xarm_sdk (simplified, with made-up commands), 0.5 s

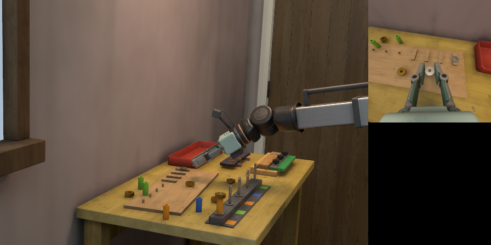R 943 -50 841, 79 22 -57, 27 -96 0, 22. Camera 415 1450 1220, 35 -92 -17, -93 -37 4
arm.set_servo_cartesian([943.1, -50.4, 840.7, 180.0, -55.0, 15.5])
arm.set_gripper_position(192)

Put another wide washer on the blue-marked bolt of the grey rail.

arm.set_servo_cartesian([816.6, -10.1, 872.4, 179.9, -55.0, 14.7])
arm.set_gripper_position(105)
